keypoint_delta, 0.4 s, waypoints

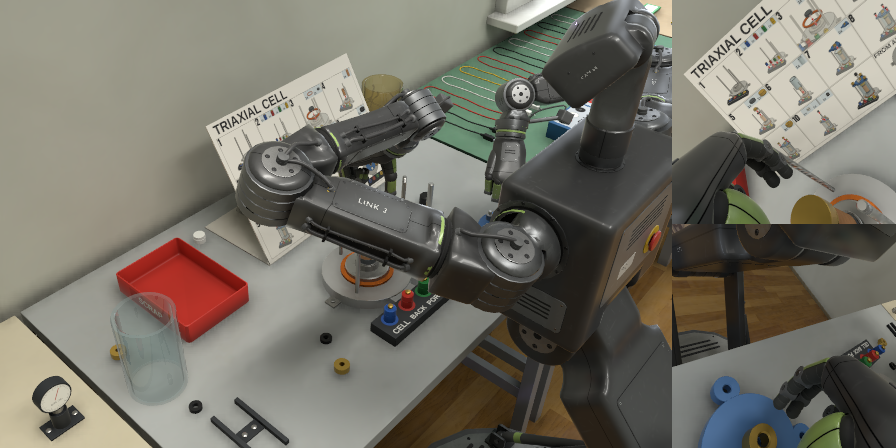R 363 889 1199, 3 100 0, -21 0 -98, 44, tips 15 17 124, 24 76 125, 6 76 125, -10 40 66, -21 39 60. L 66 758 1062, 2 100 -2, 78 -3 -63, 62, tips 14 -8 124, 24 -84 126, 6 -84 126, -10 -40 60, -22 -40 54. Base. Camera 965, 0 62 79, 100 -1 0

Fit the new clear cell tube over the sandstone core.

R500500500502500504499500495t500499500i500500500m500500500r500500500l500500499 L450448462497500503504500498t501499500i500499500m500499500r500500503l501501505 B499500500
